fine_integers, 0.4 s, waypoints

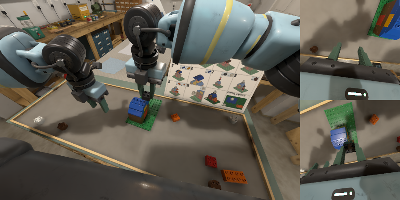R 445 70 176, 0 0 -100, -19 -98 0, 31. L 391 252 123, 0 0 -100, -23 -97 0, 52. Base. Head 10 49. Camera 185 13 442, 65 11 -75, 17 -99 0
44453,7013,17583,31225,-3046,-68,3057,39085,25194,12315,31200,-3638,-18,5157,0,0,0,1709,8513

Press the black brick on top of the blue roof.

45499,12268,16571,31276,-3051,3,0,36324,33499,10294,31143,-4139,-62,5157,-10,7,0,1704,8508
